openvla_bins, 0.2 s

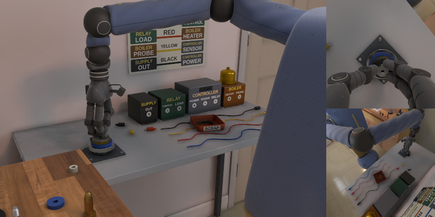R -204 73 1157, -1 94 33, -31 32 -90, 11, tips 0 -16 175, 15 14 177, -15 21 178. Camera 1295, 0 -94 -33

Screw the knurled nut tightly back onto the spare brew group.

129 128 127 128 157 139 0 128 128 128 128 128 128 128 127 127
